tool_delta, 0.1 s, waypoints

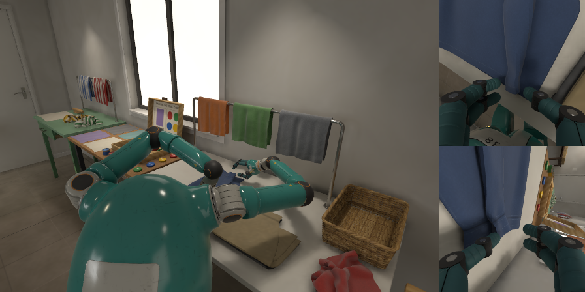R 103 620 1210, -71 46 54, -45 -88 16, 32, tips 0 -25 146, 12 24 146, -12 24 147. L -88 627 833, -27 95 16, 91 31 -28, 32, tips 0 25 145, 12 -24 147, -12 -24 147. Base. Camera 695, 0 36 93, 100 0 0

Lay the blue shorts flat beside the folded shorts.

R502505483505501499508t500497500i500504500m500504500 L501497489496499500508t500503500i500496500m500496500 B500500500
